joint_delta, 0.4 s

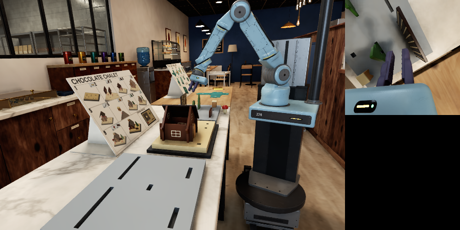R joints 40 30 -35 123 -81 -52 -129, 329 -411 949, 56 -15 -81, 0 -98 18, 16. Torso joints 505. Base. Camera 1363 250 1132, -76 -59 -27, -60 80 -5

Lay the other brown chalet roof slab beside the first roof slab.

R500501500499500500501500 B484494500
